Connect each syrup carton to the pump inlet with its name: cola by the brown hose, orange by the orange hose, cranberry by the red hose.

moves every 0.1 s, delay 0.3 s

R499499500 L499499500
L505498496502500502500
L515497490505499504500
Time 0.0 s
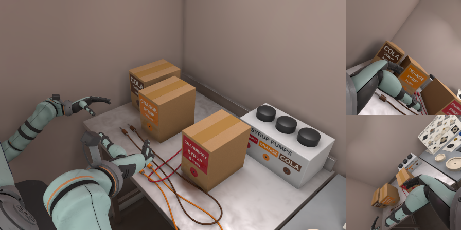C537 R475602358470513594587543522080t513490603i518589604m503589605e477654283 L429666480591507459459499409081t513510603i518411604m503411605e327704443

L527494483507500507500
R499498499 L538491478510503511500
L542489476511505513500
L542487478510507513500
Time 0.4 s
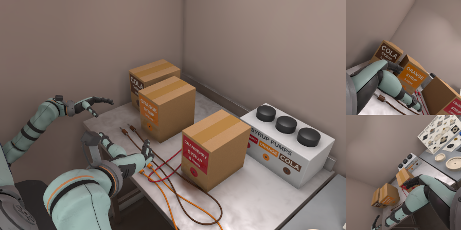C537 R475602358470513594587543522080t513490603i518589604m503589605e477654283 L433666477591513460459502409081t513510603i518411604m503411605e331705443

L541484479509509513500e552482530
L541483478508510514500
L541482476508510514500
L541480474508511513500
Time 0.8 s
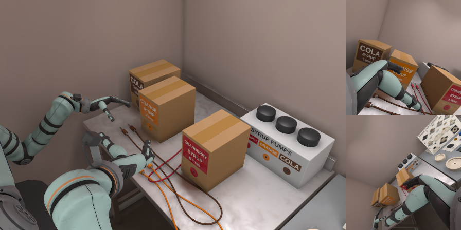C537 R476602358470513594587543522080t513490603i518589604m503589605e477654283 L452662467582535456451507413081t513510603i518411604m503411605e350703452

L540481472508511512500
L538482471508511512500
L531485474506511512500
L522489479505509510500
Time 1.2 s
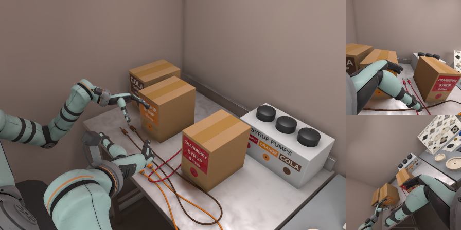C537 R475602358470513594587543522080t513490603i518589604m503589605e477654283 L471656456566556450436506423081t513510603i518411604m503411605e374691463

L514492486504507507500
L507495492503505504500
L502497497501503502500
L499498499500501501500
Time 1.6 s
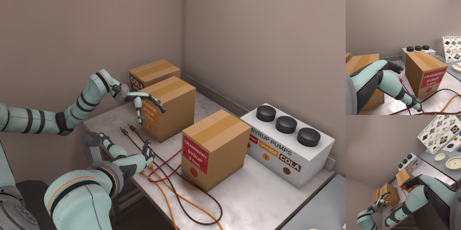C537 R476602358470513594587543522080t513490603i518589604m503589605e477654283 L483651445548571448425501434081t513510603i518411604m503411605e392676465

hold
hold
hold
hold
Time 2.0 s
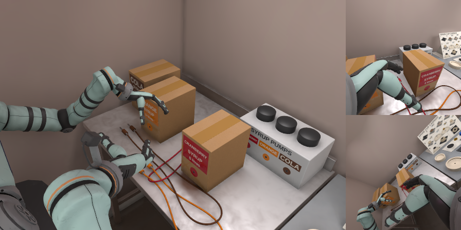C537 R475602358470513594587543522080t513490603i518589604m503589605e477654283 L484651444543573447423500436081t513510603i518411604m503411605e396672465

hold
L498497501
L497497501
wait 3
B504499500
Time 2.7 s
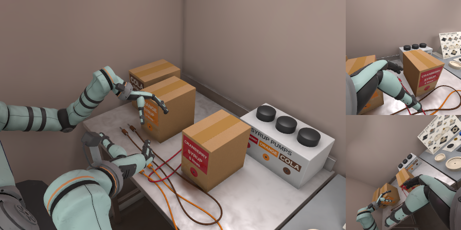C537 R475602358470513594587543522080t513490603i518589604m503589605e477654283 L484650444543573447423500436081t513510603i518411604m503411605e396672466

B515496500
B529493499
B541491499
B550489499
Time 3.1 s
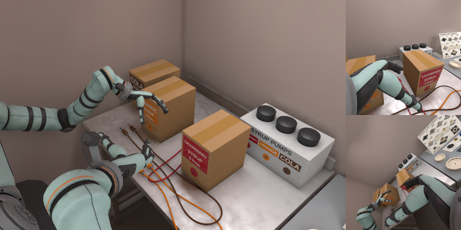C537 R476602358470513594588543522080t513490603i518589604m503589605e477654283 L484650444544573447423500436081t513510603i518411604m503411605e396672466

B554487499
B552487499
L496496498 B547489499
B538492499
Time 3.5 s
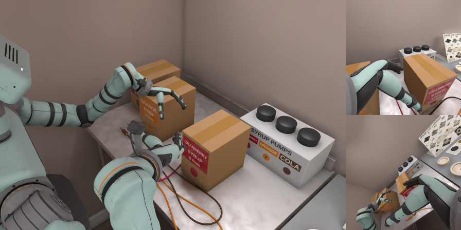C537 R495602366470513594587543522080t513490603i518589604m503589605e493654290 L504651452543573447423500437081t513510603i518411604m503411605e412672472

B525495500
hold
hold
hold
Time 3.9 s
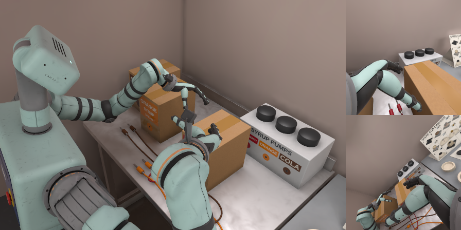C537 R513602373470513595587544522080t513490603i518589604m503589605e512654298 L522651459543573447423499437081t513510603i518411604m503411605e432672481

hold
hold
hold
hold
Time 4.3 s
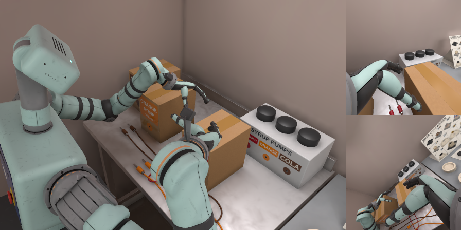C537 R512601373470513595588543522080t513490603i518589604m503589605e514654299 L521650459543573447423500437081t513510603i518411604m503411605e434672482

R496498500
hold
hold
hold
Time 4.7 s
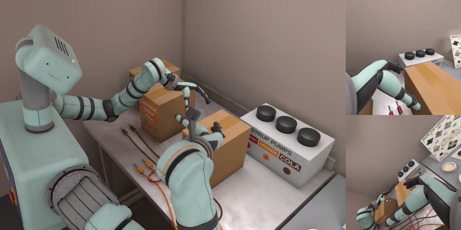C537 R514602374470513595587543522080t513490603i518589604m503589605e514654299 L523651460543573447423500437081t513510603i518411604m503411605e434672482

Li499500500m500506500
Li498500500m500528495
Li496500500m501547477
Li496500500m501544463
